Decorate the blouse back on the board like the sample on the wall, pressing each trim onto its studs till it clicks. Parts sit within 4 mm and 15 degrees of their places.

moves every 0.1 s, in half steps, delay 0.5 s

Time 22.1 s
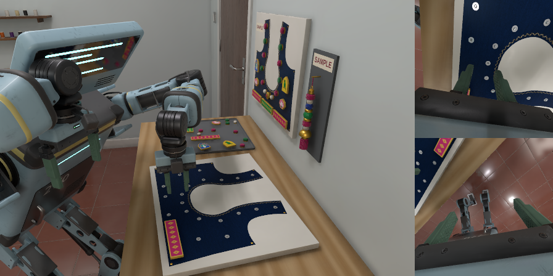C526 R425589391499600500463500407110e395558325 L474631434501600500598499520040e485571508

L500500610
L502500609502502501500
L501500608502504501500
L500500610
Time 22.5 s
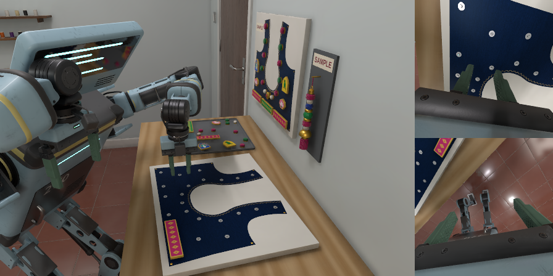C526 R425589391499600500463500407110e395558325 L475631459500600499598500519040e481573533

L500500610500502500500
L502500611
L502502611502502501500
L500502610502502501500
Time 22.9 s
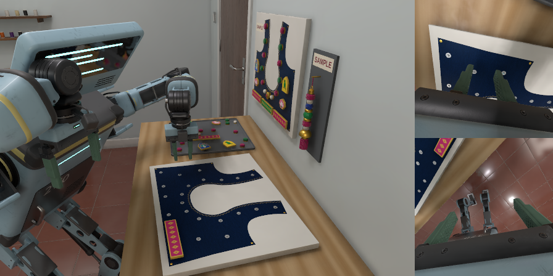C526 R425588391499600500463500407110e395558325 L475632486500600500599500517040e466581563

L500500610
L501500608500502500500
L502502611
L502502611502502501500e418514520
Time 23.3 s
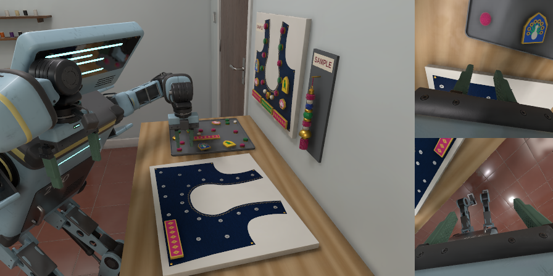C526 R425588391499600500463500407110e395558325 L475632510500600499599500516040e446591581

L500502610e422496515
Re499496502 L501506608502502501500e426480511
L501514608e428468507
L501518608501502498500e438472503
